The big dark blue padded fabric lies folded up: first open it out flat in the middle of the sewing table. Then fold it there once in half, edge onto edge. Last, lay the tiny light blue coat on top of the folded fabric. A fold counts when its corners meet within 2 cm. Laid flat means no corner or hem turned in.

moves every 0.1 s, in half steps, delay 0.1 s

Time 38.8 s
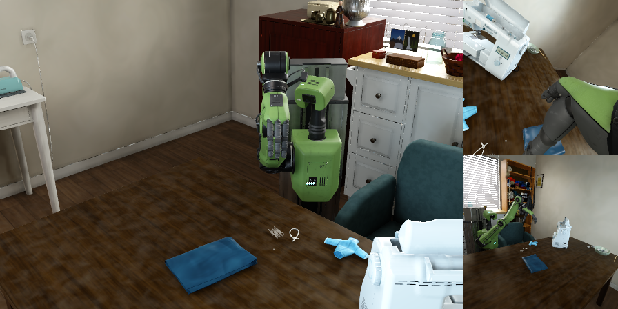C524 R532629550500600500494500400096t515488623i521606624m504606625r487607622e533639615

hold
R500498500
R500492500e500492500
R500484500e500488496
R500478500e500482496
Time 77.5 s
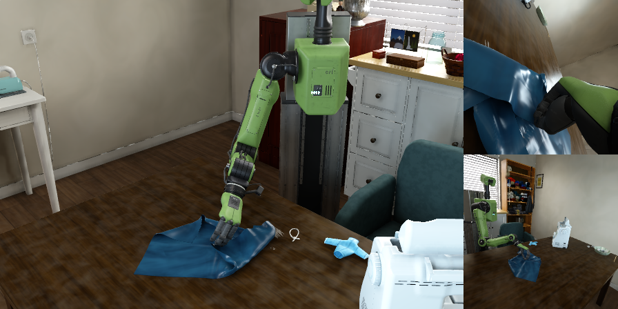C524 R490705548455588484508486401000t515544623i521553625m504556624r488552622e509684649

Rt500497503i500496500m500499502r500495500
R500498500t500499502m500498502
R506488498t501504501i500494499m500496501
R512476496502498502500t501505500m500495500
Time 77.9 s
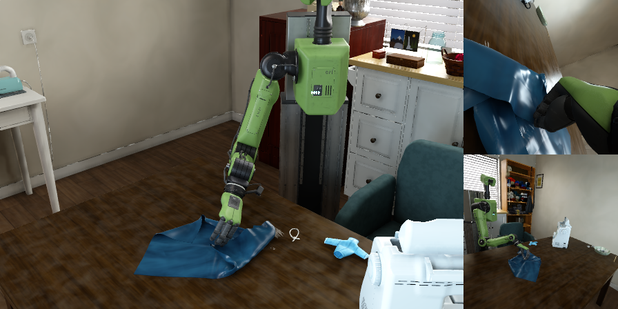C524 R490705548455588484508486401000t514542625i521552626m504553625r488548622e509684649

R514472494m500494499
Rt501513496i499491497m500495498
R502496498500500500500t503523491i498486494m501493496
Rt501502499i499500500m500501500r500504500
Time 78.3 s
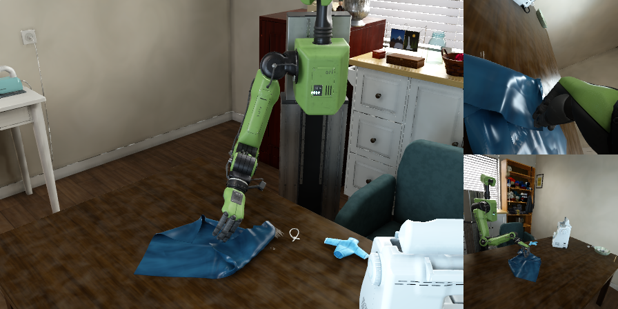C524 R492700547455588484510487401000t514543626i522551626m504549626r488547622e510684647

Rt501499499m500501499
Rt500498499
Rt500500499
Rt501503499i500497499m500499500
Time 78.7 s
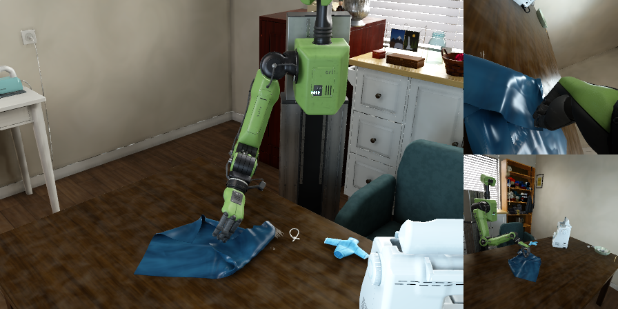C524 R492700546455588484510487401000t514542625i521552626m504550625r488550622e510684647

Rt501505499i500497499
hold
Rt501504499
Rt501503499
hold
Ri500498499
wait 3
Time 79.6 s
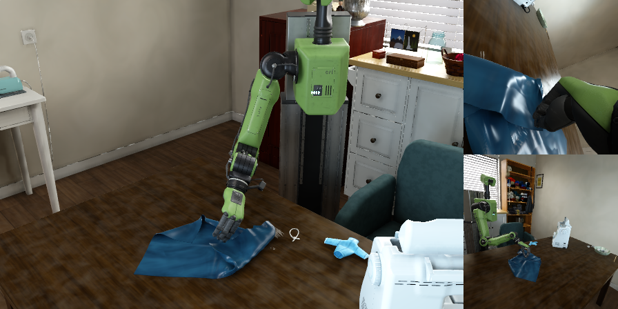C524 R492700546455588484510487401000t514542625i522552626m504550625r488551622e510684647

Ri499497499
Rt501504498
hold
Rt501504499
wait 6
Rt500503498i500498499
hold
Ri500497499
R500498500t501504499
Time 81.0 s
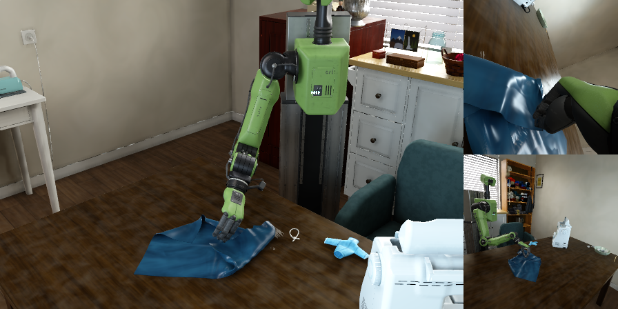C524 R492700546455588484510487401000t514542624i522552626m504550625r488551622e510684647

R498490502498504498500t501497501i500504501m500506501r499507501
R494482504498508494500t500482501i501520502m500517501r499518501
R490474506496514490500t501475501i501527500m499528501r500528500
R486466508494518488500t500473500i499523499m500521500r501520499
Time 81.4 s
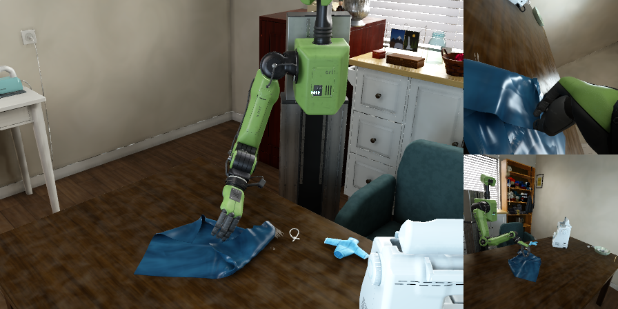C524 R491698547457589485505485401015t514533625i522563627m504561626r487563623e510683647

R482466513492522486500t500484499i498514498m500514499
R480472517492524484500t500492499m501507499r500507499
R475484521489526482500r500505500
R473494525485526482500
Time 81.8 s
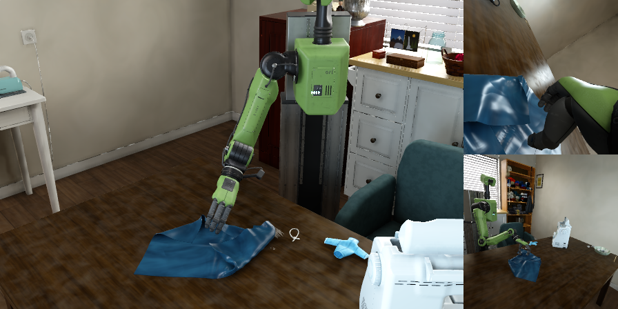C524 R487691550464592485486479403054t515512624i521582625m504581626r488581621e505681647

R469502529486526484500
R469504531486524486500
R469506531486522486500
R471508531484520486500
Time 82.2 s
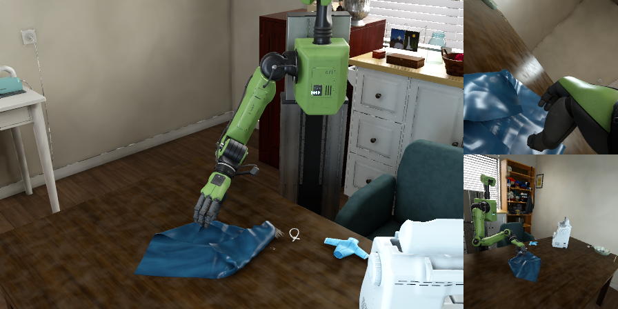C524 R481692556472594481465472411056t515511624i521582625m504582626r488583622e497680655

R471510533484518486500
R473512531484516486500
R479520523486510486500
R486530516488506488500
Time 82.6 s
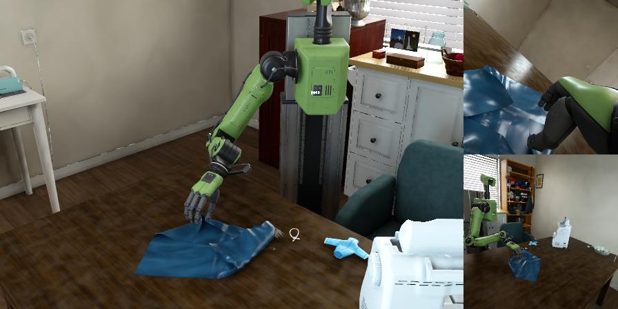C524 R475694563479594472451465420056t515511624i521582625m504582626r488583622e489677666

R492534508492502492500
R496532502496498494500
R500524500
R498516502
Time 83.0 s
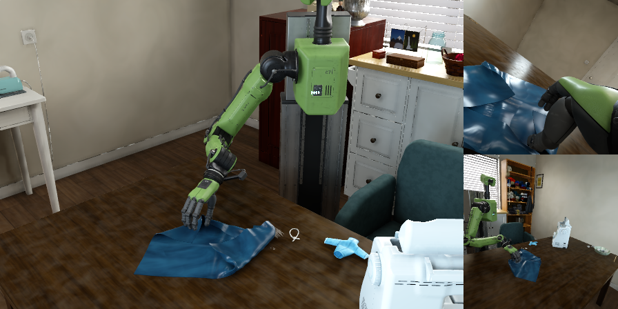C524 R474701564484593467449464422056t515511624i521582625m504582626r488583622e487676672

R486508506500502498500
R470504511500506500500
R458502517500510500500
R451500519502512502500
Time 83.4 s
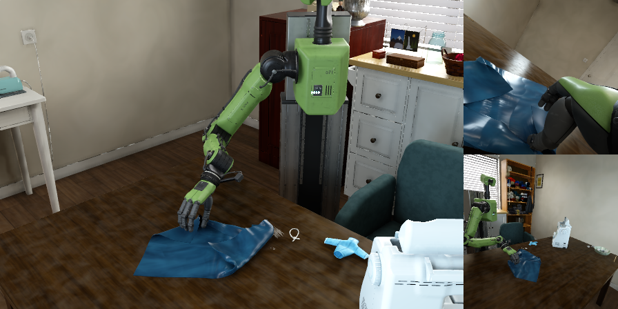C524 R470703566484593468446464424055t515512624i521582625m504582626r488583622e485675674

R445492520504512504500
R441484522504514506500
R439478522506516508500
R441478522508518510500
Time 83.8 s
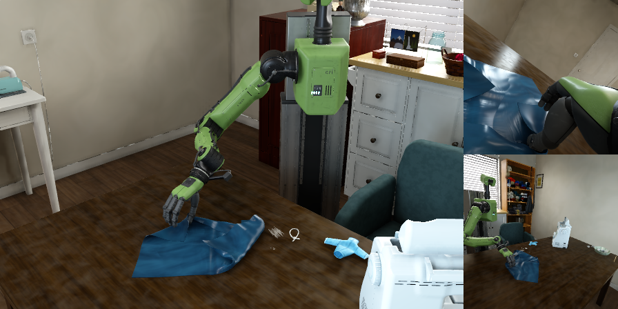C524 R457701571478593472440464429056t515511624i521582625m504582626r488583622e478668676

R441480522508518508500
R439484522506516508500
R439492522506516508500
R439496524506516506500
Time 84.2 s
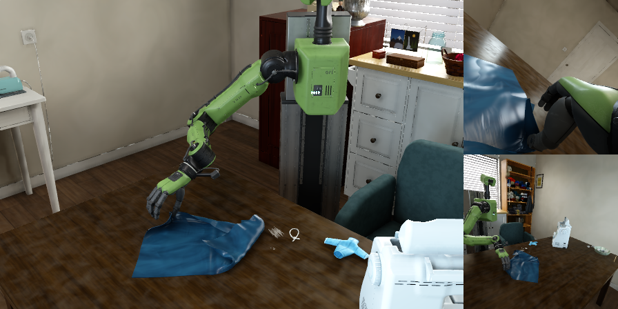C524 R444697576469593481433464435056t515511624i521582625m504582626r488583622e472662676

R441498522506516506500
R443496522508516506500
R456484517510512508500
R474470509512508510500
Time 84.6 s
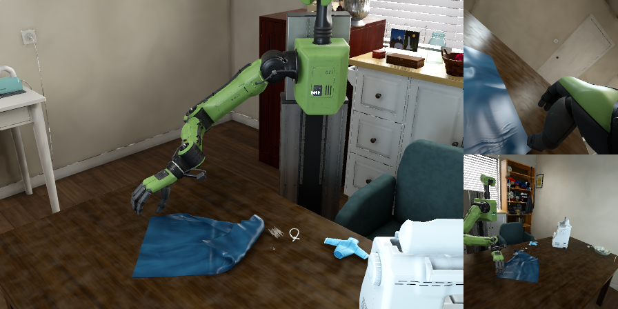C524 R431697581463592490427464442056t515511624i521582625m504582626r488583622e469658675

R494452488516506508500
R511438468522504505500
R527442449522500497500
R538456437520494487500
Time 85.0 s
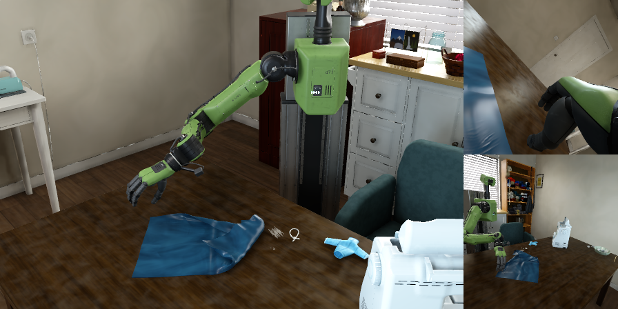C524 R431686577459591504427470439056t515511624i521582625m504582626r488583622e470659667

R548472433514490484500
R554482432507488482500
R560492438503490482500
R566498442501490482500
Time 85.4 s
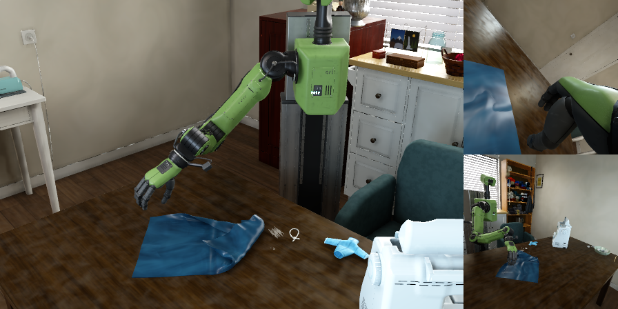C524 R442681563470595510428484432056t515511624i521582625m504582626r488583622e480663646

R570502446500490484500
R575502450498490484500
R577504456496490484500
R577504460496492484500
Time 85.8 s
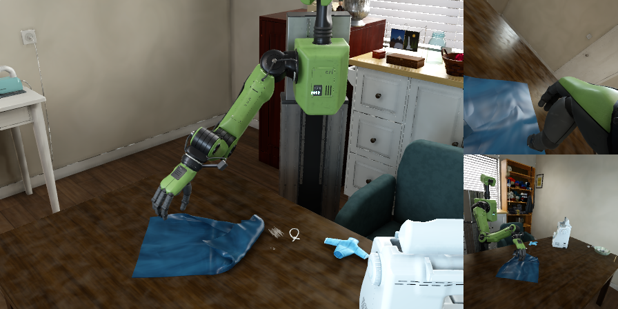C524 R458681551482598507432493427056t515511624i521582625m504582626r488583622e490665634

R573506466494492486500
R565508472494494488500
R549508481496494492500
R536504487496496494500
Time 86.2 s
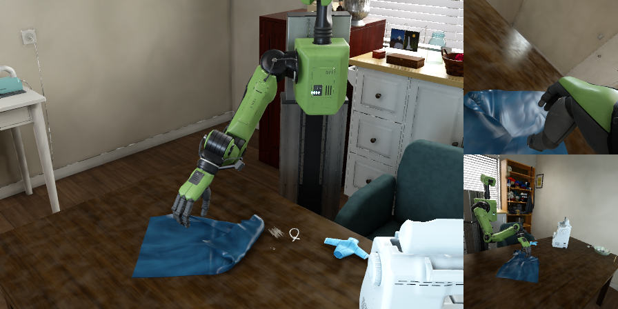C524 R473683544492600503436497424056t515511624i521582625m504582626r488583622e498667629

R520502493
hold
hold
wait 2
R504512498498504498500t500502500i500498500m500499500r500498500
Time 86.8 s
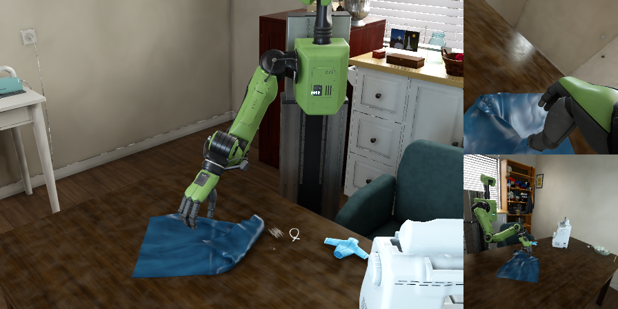C524 R476683543493600501437497423056t515511624i521582625m504582626r488583622e501668628

R506524498496506494500t500504500i500496500m500496500r500496500
R510540498494510492500t500507500m500498500
R510550498490510490500t500503500i500497500m500497500r500497500
R508556498490508492500t500504500i500497500r500498500
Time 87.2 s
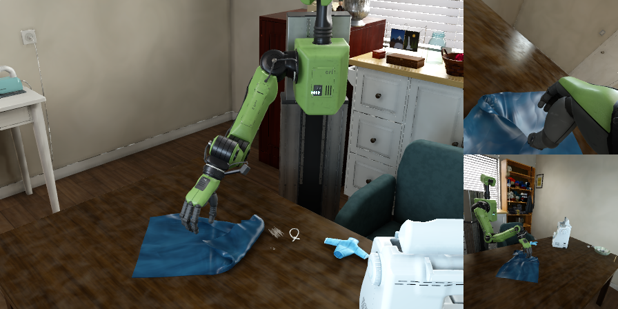C524 R478688543497600498433497426049t515515624i521579625m504580626r488580622e502670629

R506554498492506492500t501511499i500493500m500495499r500498500
R504550498496504494500t500502500i500498500m500499500
R502544500498502496500t500497500i500501500m500499500
R500532502
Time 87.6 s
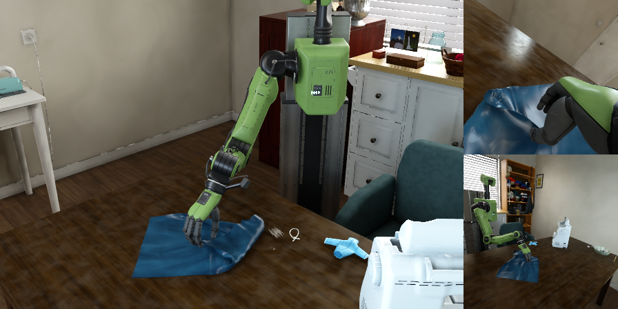C524 R479700542502600493429497429037t516523624i521574625m504576625r488577622e504674634

R500522502498500498500t500498500i501500500m500499500r500498500
R502510502i500499500
R504504504498500500500t500504500i500496500m500496500r500496500
R504500504t500505500i500497500m500498500r500495500
